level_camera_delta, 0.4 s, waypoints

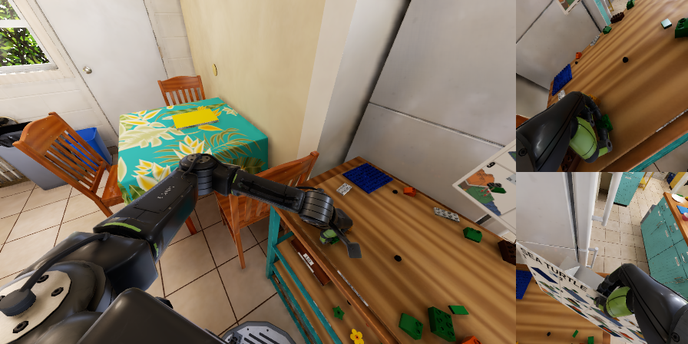R 638 73 135, -35 91 23, 93 32 18, 0, tips 16 40 124, 21 53 125, 4 53 125, -12 52 121, -27 50 109. L 229 507 266, 0 100 0, -90 0 -43, 9, tips 17 -29 106, 18 -63 108, 6 -44 68, -9 -40 60, -21 -39 54. Base. Head 24 41. Camera 1362, 0 66 75, 100 0 0

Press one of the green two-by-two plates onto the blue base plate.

R500499500500500500501t503519492i499486493m500497499r501498499l501500499 L499466500500500500491t500496499i501507499m500500496r499499496l500499497 B500500500
